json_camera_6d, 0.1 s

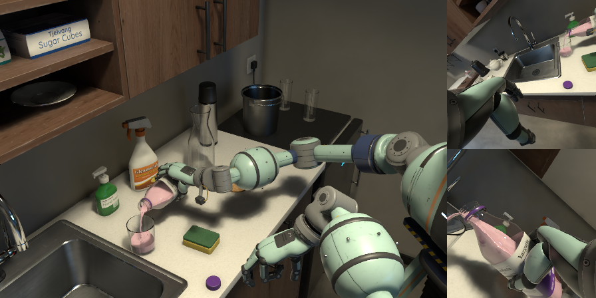R -175 123 1359, -46 53 71, -71 -70 6, 65, tips 16 5 124, 20 84 125, 4 84 126, -13 85 122. L 103 268 907, -1 86 51, 100 -4 8, 75, tips 15 -1 124, 23 -92 126, 6 -92 125, -10 -40 66. Camera 899, 0 -86 -51
{"right": {"position": [-0.175, 0.123, 1.359], "rotation": [-0.531, 0.481, -0.698, -0.714, -0.698, 0.062], "gripper": 0.065, "thumb": [0.016, 0.005, 0.124], "index": [0.020, 0.084, 0.125], "middle": [0.004, 0.084, 0.126], "ring": [-0.013, 0.085, 0.122]}, "left": {"position": [0.103, 0.268, 0.907], "rotation": [-0.090, -0.504, 0.859, 0.996, -0.041, 0.081], "gripper": 0.075, "thumb": [0.015, -0.001, 0.124], "index": [0.023, -0.092, 0.126], "middle": [0.006, -0.092, 0.125], "ring": [-0.010, -0.040, 0.066]}}

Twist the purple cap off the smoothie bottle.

{"right": {"position": [-0.173, 0.121, 1.357], "rotation": [-0.531, 0.481, -0.698, -0.714, -0.698, 0.062], "gripper": 0.050, "thumb": [0.019, 0.058, 0.109], "index": [0.020, 0.053, 0.119], "middle": [0.004, 0.066, 0.122], "ring": [-0.013, 0.079, 0.121]}, "left": {"position": [0.104, 0.268, 0.906], "rotation": [-0.090, -0.505, 0.859, 0.996, -0.040, 0.081], "gripper": 0.076, "thumb": [0.015, -0.001, 0.124], "index": [0.023, -0.092, 0.126], "middle": [0.006, -0.091, 0.125], "ring": [-0.010, -0.040, 0.066]}}
